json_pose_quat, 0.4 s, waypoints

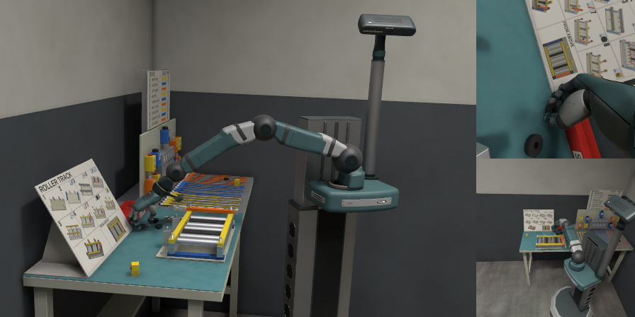R -83 -745 24, -26 -4 -96, 15 -99 0, 20, tips 15 28 124, 24 61 125, 6 63 125. Base. Camera 1681 -941 628, -94 30 -19, 29 96 4
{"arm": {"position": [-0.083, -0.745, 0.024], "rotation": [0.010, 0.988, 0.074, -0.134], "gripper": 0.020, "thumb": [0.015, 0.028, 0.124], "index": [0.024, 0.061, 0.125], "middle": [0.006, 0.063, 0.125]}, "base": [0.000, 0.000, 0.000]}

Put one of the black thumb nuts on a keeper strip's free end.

{"arm": {"position": [-0.080, -0.744, 0.100], "rotation": [0.012, 0.988, 0.079, -0.134], "gripper": 0.005, "thumb": [0.015, 0.035, 0.123], "index": [0.023, 0.058, 0.125], "middle": [0.006, 0.059, 0.124]}}
